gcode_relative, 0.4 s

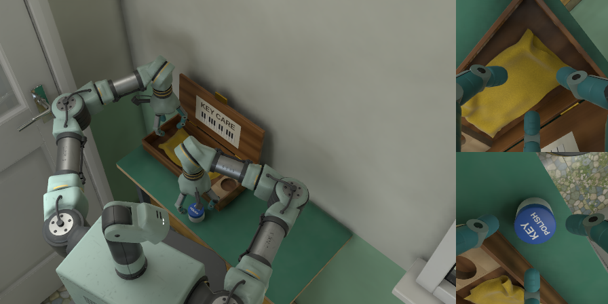R 384 80 75, 0 1 -100, -18 98 1, 72, tips 0 -44 147, 38 22 147, -38 22 147. L 574 304 115, 0 -1 -100, 49 87 -1, 54, tips 0 35 147, 31 -17 147, -30 -17 147. Base. Camera -295 -426 1369, 54 31 -78, 49 -87 -1

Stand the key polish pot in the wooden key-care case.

T1 G91 G1 X-0.1 Y-0.1 Z-4.8 A0.0 B0.0 C0.0 S72.6
T2 G91 G1 X0.0 Y0.0 Z0.0 A0.0 B0.0 C0.0 S54.2
